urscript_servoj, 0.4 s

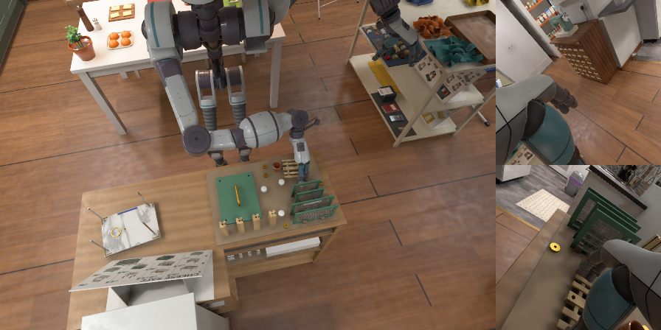R joints 84 -8 -99 95 26 -100 105, 502 341 29, 2 0 -100, 100 -4 2, 96, tips 22 1 154, 34 117 155, 8 117 154. L joints 88 136 -63 128 74 -72 69, 266 739 410, 0 1 -100, -38 -92 -1, 119, tips 22 14 152, 30 -130 154, 6 -130 154. Torso joints 489. Base. Camera 1173 58 1210, -52 3 -86, 12 99 -4
servoj([1.4743, -0.1444, -1.7198, 1.6560, 0.4574, -1.7401, 1.8313]) # right
rq_move(50) # right
set_thumb([0.022, 0.001, 0.154]) # right
set_index([0.034, 0.117, 0.155]) # right
set_middle([0.008, 0.117, 0.154]) # right
servoj([1.5419, 2.3754, -1.1072, 2.2301, 1.2948, -1.2568, 1.2071]) # left
rq_move(0) # left
set_thumb([0.022, 0.014, 0.152]) # left
set_index([0.030, -0.130, 0.154]) # left
set_middle([0.006, -0.130, 0.154]) # left
set_torso([0.489])
set_base([0.000, 0.000, 0.0000])

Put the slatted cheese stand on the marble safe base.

servoj([1.4718, -0.0877, -1.6252, 1.7601, 0.4502, -1.8175, 1.7580]) # right
rq_move(82) # right
set_thumb([0.022, 0.012, 0.154]) # right
set_index([0.034, 0.113, 0.156]) # right
set_middle([0.009, 0.111, 0.154]) # right
servoj([1.5417, 2.3764, -1.1049, 2.2332, 1.2950, -1.2587, 1.2090]) # left
set_base([0.000, 0.000, 0.0001])
